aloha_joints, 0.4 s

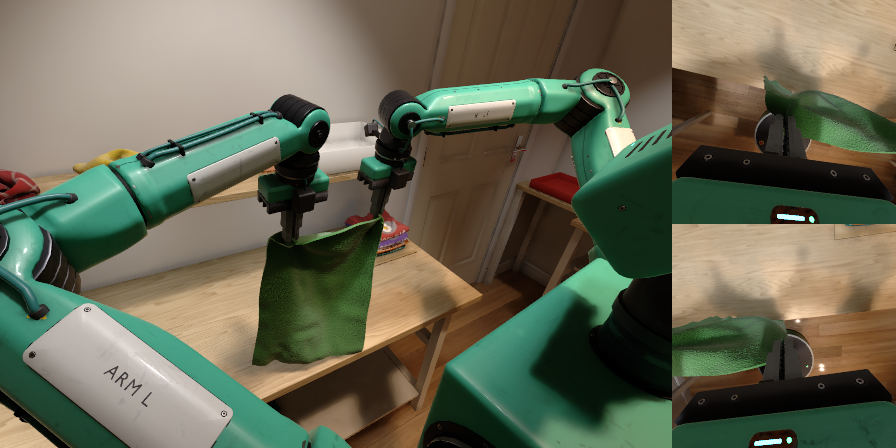R joints 135 30 -112 106 -60 80 -112, 524 -103 421, 14 -1 -99, -1 -100 1, 3. L joints 115 34 -87 107 107 -97 74, 524 108 422, 14 0 -99, -1 -100 0, 4. Torso joints 635. Base. Camera 55 356 757, 69 -52 -51, -57 -82 7
[2.007, 0.590, -1.526, 1.861, 1.866, -1.694, 1.283, 0.04, 2.354, 0.521, -1.960, 1.856, -1.056, 1.403, -1.957, 0.03, 0.635, 0.000, 0.000, 0.000]

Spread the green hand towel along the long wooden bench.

[1.952, 0.583, -1.570, 1.830, 1.757, -1.632, 1.241, 0.00, 2.297, 0.501, -2.012, 1.822, -1.138, 1.326, -1.977, 0.00, 0.636, 0.000, 0.000, 0.000]
